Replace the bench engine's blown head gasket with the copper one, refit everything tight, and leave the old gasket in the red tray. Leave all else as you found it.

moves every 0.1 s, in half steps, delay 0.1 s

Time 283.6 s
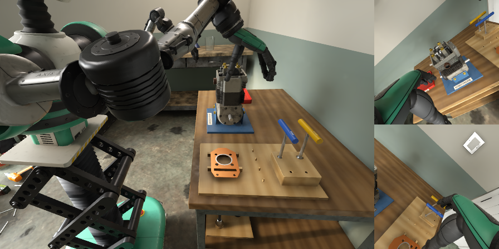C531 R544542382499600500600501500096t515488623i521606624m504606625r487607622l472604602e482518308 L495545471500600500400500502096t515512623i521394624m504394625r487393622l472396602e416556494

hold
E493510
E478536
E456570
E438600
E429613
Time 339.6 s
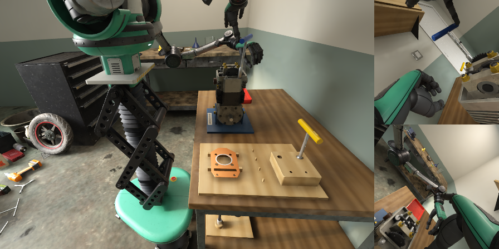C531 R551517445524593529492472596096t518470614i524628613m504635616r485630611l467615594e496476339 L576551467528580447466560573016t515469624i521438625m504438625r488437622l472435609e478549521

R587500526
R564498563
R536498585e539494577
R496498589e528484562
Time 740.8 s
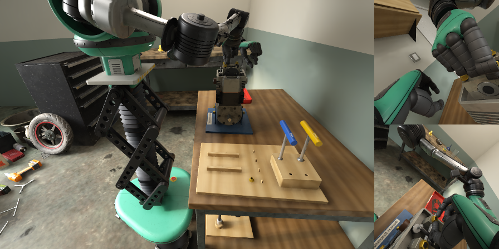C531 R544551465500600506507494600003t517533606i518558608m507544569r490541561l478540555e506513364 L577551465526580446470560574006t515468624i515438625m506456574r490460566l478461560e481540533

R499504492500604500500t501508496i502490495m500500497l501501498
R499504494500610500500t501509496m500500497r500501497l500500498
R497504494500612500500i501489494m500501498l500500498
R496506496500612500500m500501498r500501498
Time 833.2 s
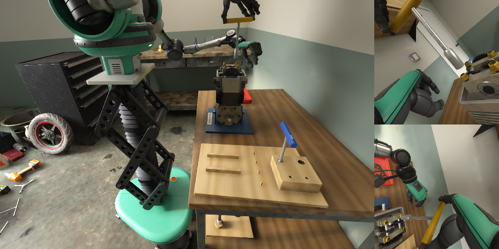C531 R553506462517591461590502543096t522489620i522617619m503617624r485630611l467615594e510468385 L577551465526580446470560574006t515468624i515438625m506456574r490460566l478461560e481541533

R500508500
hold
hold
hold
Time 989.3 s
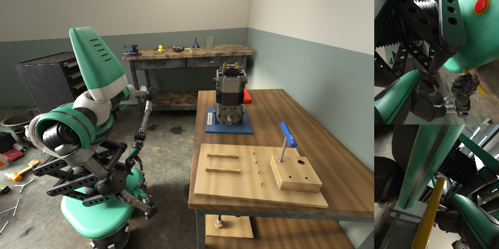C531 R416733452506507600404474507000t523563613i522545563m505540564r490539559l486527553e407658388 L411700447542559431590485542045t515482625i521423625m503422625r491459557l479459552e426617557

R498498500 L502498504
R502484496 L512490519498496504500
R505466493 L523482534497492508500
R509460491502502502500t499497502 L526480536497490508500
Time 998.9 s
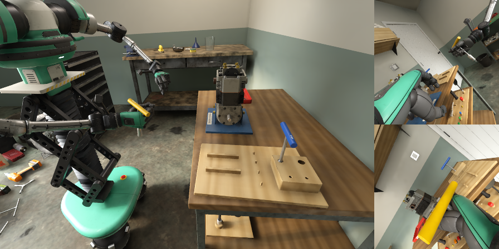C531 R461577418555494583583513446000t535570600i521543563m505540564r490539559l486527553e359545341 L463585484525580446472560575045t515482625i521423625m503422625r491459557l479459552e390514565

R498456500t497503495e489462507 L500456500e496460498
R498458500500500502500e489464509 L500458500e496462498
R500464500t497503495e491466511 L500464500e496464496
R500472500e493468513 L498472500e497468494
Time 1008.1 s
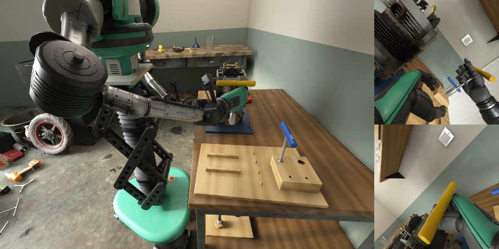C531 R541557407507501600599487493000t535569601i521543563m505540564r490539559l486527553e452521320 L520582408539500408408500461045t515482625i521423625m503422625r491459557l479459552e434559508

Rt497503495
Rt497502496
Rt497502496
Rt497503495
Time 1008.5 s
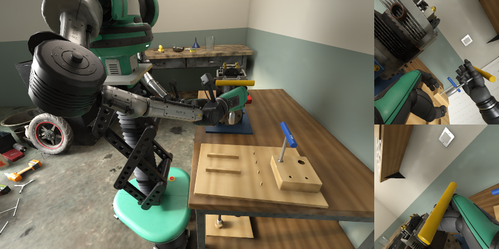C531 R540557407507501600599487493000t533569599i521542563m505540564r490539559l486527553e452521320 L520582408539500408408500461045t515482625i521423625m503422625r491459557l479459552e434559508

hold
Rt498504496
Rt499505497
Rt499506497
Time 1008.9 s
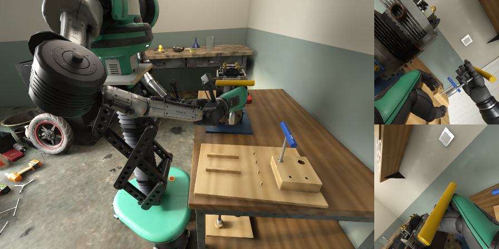C531 R540557407507501600599487493000t533569598i521542563m505540564r490539559l486527553e452521320 L520582408539500408408500461045t515482625i521423625m503422625r491459557l479459552e434559508

R504504502t500506497 L506502500
R513516511500502500500t500506497 L522512494500498500500
R523528518t499506497 L537522491500496500500
R530536522502502500500t499505498 L549530488500494500500
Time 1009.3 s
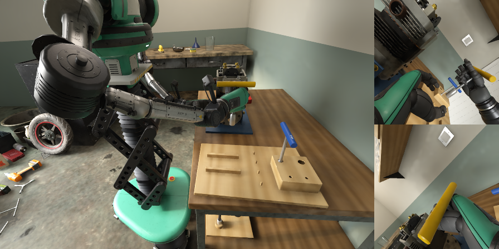C531 R542559408508501600599487492000t535570600i521543563m505540564r490539559l486527553e453522321 L522583407540500408408500460045t515482625i521423625m503422625r491459557l479459552e435559507

R534536521502504500500t498504498 L553530490500494500500
R530536522 L557526489500494500500
R523530518500504500500t497503496 L556520494
R513516511 L554514500
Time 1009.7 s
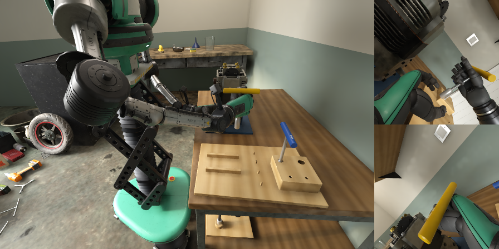C531 R549566413510499600599487490000t534570601i521543563m505540564r490539559l486527553e459531328 L535589405543500410410500457045t515482625i521423625m503422625r491459557l479459552e446561499

Rt496502496 L544508505500498500500
L526502504
Rt497502496
Rt497503495
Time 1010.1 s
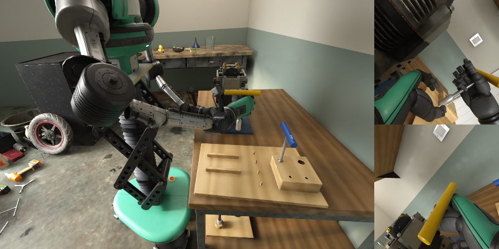C531 R549567413510499599599487490000t533569599i521542563m505540564r490539559l486527553e459532329 L541590405544499410410500456045t515482625i521423625m503422625r491459557l479459552e451561498

Rt498504495
R500500500t498505496
Rt499506496 L503500488
Rt500507497 L508498471498500502500
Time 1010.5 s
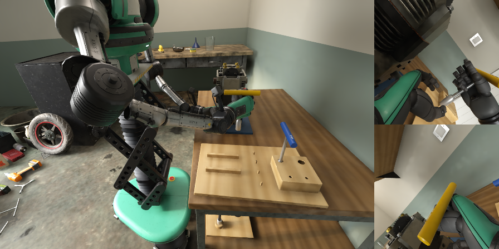C531 R549567413511499599599487490000t533569598i521542563m505540564r490539559l486527553e459532329 L541591405544500410410500456045t515482625i521423625m503422625r491459557l479459552e451561497

L513496461496500502500
Rt500506497 L515496461
Rt499506497 L515498465
Rt499505497i500498500 L513498467
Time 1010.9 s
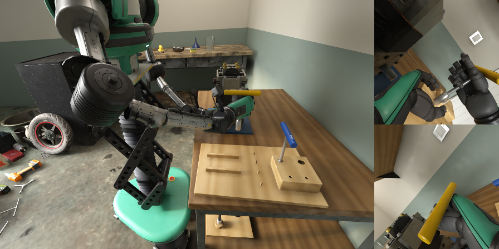C531 R549567413511499599599487489000t535570600i521543563m505540564r490539559l486527553e459532329 L544590397544498410410498456045t515482625i521423625m503422625r491459557l479459552e454561490

Rt498504497 L508498479
Rt497503496i499497500 L505498490
Ri499496500
Rt497502496i499496500
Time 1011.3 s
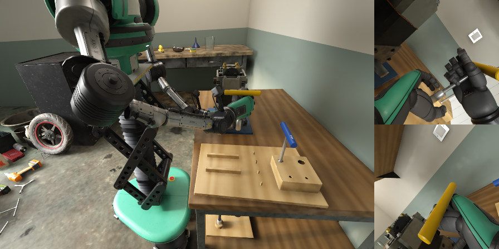C531 R549567413510499599599487490000t534569600i520541563m505540564r490539559l486527553e459532329 L545590394544499410410498456045t515482625i521423625m503422625r491459557l479459552e456560487

Rt497503495i500497500
R500500500500500500500t495502501i501499500
R500498500t495503502i501501500 Lt500494500i500505500m501505500
Rt495504502i501502500 Lt500479500i501509502m500510503
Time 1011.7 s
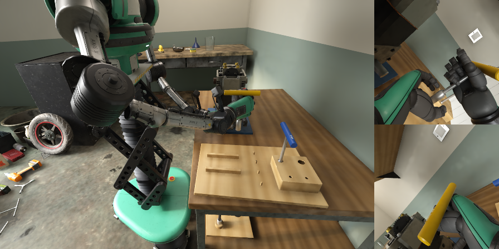C531 R549567413510499599599487489000t532567602i520540563m505540564r490539559l486527553e460532329 L545590394544499410410498456044t515482625i521423625m504422625r491459557l479459552e456560487

Rt495505500i501503500 Li501509501m500510502
Rt497507496 Li500509501m500510501
Rt498508492 Li500511499m500513498
R500500500t498507493i500498501 Lt500497499i499511499m500513498
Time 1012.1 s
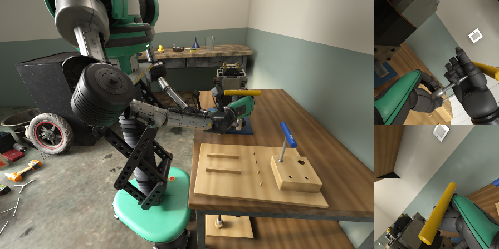C531 R549567413510499599599487489000t532569603i521544563m505540564r490539559l486527553e460532329 L545590394544499410410498456013t515464625i522435627m504436627r491459557l479459552e456560487

Rt498505494i500497501 Lt500494498i499512498m500513497
Ri500495501 Lt500489496i499512497m501514496
Rt494501501i500494500 Lt500485494i499514496m501513495
Rt493501503i501494500 Lt500480492
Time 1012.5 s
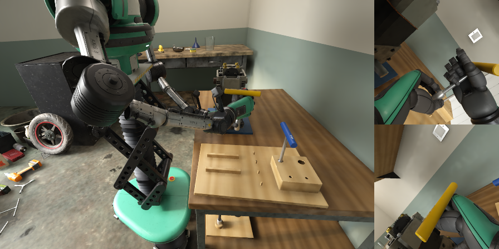C531 R549567413511499599599487489000t533568602i520542563m505540564r490539559l486527553e460532329 L545590394544499410410498456009t515467625i521442627m504443627r491459557l479459552e456560487

Rt493501503 Lt501474490
Rt493503501i501498499 L498500502t502468487
Ri501500499
Rt494505499i501502499
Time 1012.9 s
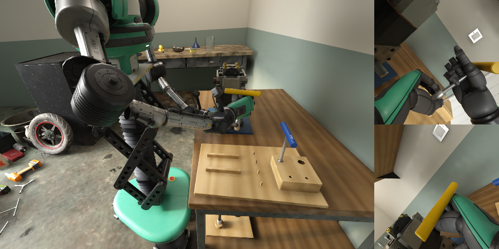C531 R549567413511499599599487489000t530562610i520540564m505540564r490539559l486527553e459532329 L545590394544499410410498456008t515465625i521441627m503442627r491459557l479459552e456560487

Ri501503499
Ri501503499 Lt501509502i500499500m500495500
Rt496505498i501502500 Lt503525501i500489500m500490499
Ri500499501 Lt507525500i499491500m501490499
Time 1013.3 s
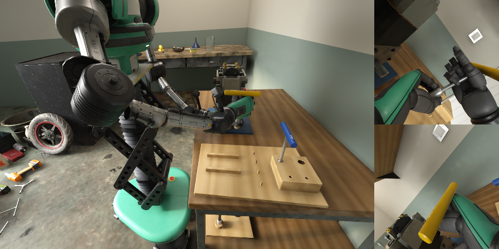C531 R549567413511499599599487489000t528564610i521545563m505540564r490539559l486527553e459532329 L545590394544499410410498456013t515467624i521437628m504441626r491459557l479459552e456560487

Rt498507494i499496502 Lt503523499i499491500m501490499
Rt499505495i499495501 Lt498509499i500496500m501490498
Rt500504496i500497501 Lt495500500i501500500m499492500
Rt502504495i500499500 Lt496496501i501502500m499497502
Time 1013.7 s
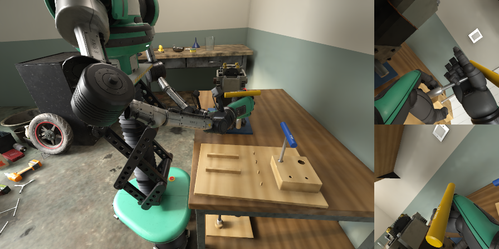C531 R549567413511499599599487489000t528563610i520542563m505540564r490539559l486527553e460532329 L545590394544499410410498456043t516486623i521428627m504428624r491459557l479459552e456560487

Rt503505494 Lt499495501i500501500m499500502
Rt503506493 Lt500495501i500499499
Rt502508492 Li500498498m500501499
Rt502509491
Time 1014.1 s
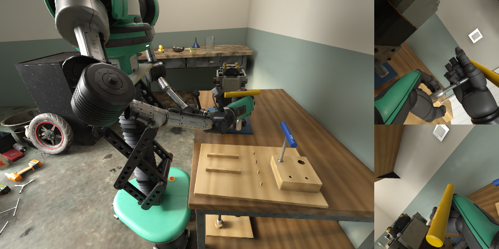C531 R549567413510499599599487489000t532566605i521543563m505540564r490539559l486527553e460532329 L545590394544499410410498456037t515480625i521429626m503428626r491459557l479459552e456560487

Rt502509490 Lt500499500
Rt502510489
Rt501509489 Lm500499500
Rt500508490 L500498502504502500500
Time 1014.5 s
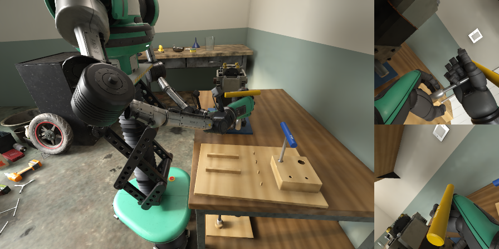C531 R549567413510499599599487489000t535571598i521543563m505540564r490539559l486527553e460532329 L545590394544499410410498456036t515479625i522428626m504428625r491459557l479459552e456560487

Rt498506492 L501498508512502497500
Rt498504495 L499498512516500497500
Rt497502499 L499498508512500497500
Rt497500502
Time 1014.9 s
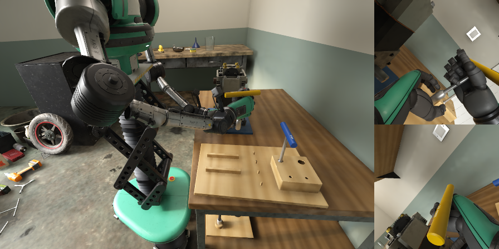C531 R549567413510499599599487489000t535571596i521543563m505540564r490539559l486527553e460532329 L545590396544505410410503457037t515479625i522428626m503427625r491459557l479459552e453561489

Rt496499504
Rt496498504
Rt496499503 Lt500493500i499506500m501505500
Lt500487500i500509501m500511501
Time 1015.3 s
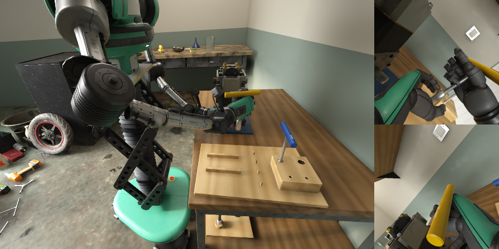C531 R550567413510499599599487489000t533567602i520542563m505540564r490539559l486527553e460532329 L545590396543506410410504457034t515478625i521429626m504428625r491459557l479459552e453561489

Rt498502498 Lt500488500i500509501m500511501
Rt498505496 Li500509499m500509499
Rt498506493 Lm500506499
Rt499507492i501500501 Lt500495498i500506498m501508497
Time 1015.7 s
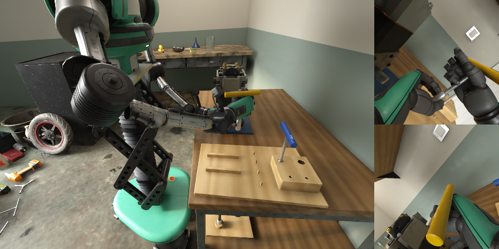C531 R549567413510499599599487489000t533568601i520542563m505540564r490539559l486527553e460532329 L545590396544505410410504457015t515469625i521439626m504439626r491459557l479459552e453561489

Ri501499502 Lt501492497i500508498m501510496
Rt499506493 Lt501489496i499510497m501511495
Ri501498503 Lt501485495i499511497m500511495
Rt496503500 Lt501481495
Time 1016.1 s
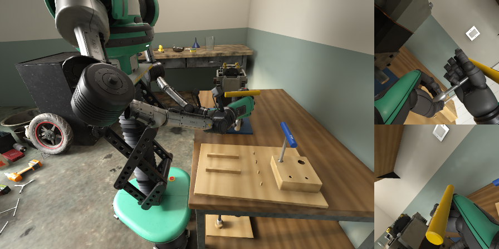C531 R549567413511499599599487489000t534570598i521542563m505540564r490539559l486527553e460532329 L545590396543505410410504457013t515471625i521442625m504443625r491459557l479459552e453561489

Rt493500505 Lt501477494
Rt492500506i500498503
Rt492501504i499498502
Rt493502502i499499502
Rt489488511i500497505m500499509r500498508l497499511
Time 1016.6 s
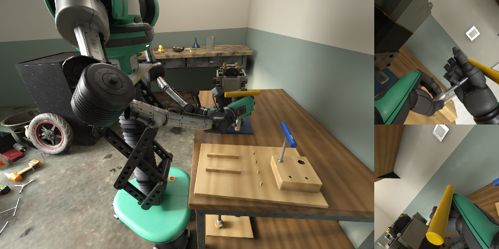C531 R549567413510499599599487489000t531565608i520541564m505540564r490539559l486527553e460532329 L545590396543505410410504457013t515469625i521442626m504442625r491459557l479459552e453561489

Rt485471514i501498506m501501511r499500510
Rt489469512i502501510m500502511r499501510l496499511
Rt494467508i502502511m500503512r498502511l496502512
Rt497469504i502503511m499504512r499503511l496503512
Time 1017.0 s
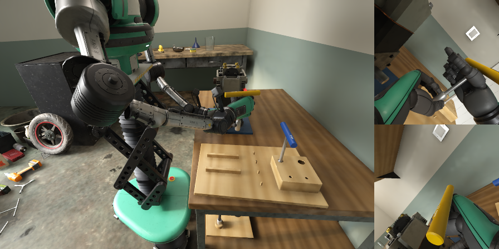C531 R549567413510499599599487489000t518535623i521540573m506541576r490539570l481526565e460532329 L545590396543505410410504457013t515469625i521442626m504442625r491459557l479459552e453561489

Rt497475501i501505511m500505512r499504511l498505512
Ri500506511m500507512r500506511l499506512
Ri499507510m500508511r500507511l500508511
Rt500498499i499508510m499509511r500508510l500509510
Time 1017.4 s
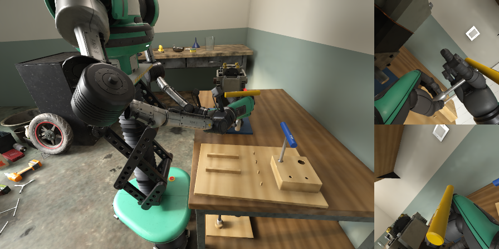C531 R549567413510499599599487489023t515507625i523545586m506546591r489543583l478530580e460532329 L545590396543505410410504457013t515469625i521442626m504442625r491459557l479459552e453561489

Ri499509509m499511510r499509510l499510510
Ri500505507m500509508r500509509l498511509
Ri500501505m500506507r500507508l497511508
Ri500496503m500504506r500505506l495511507
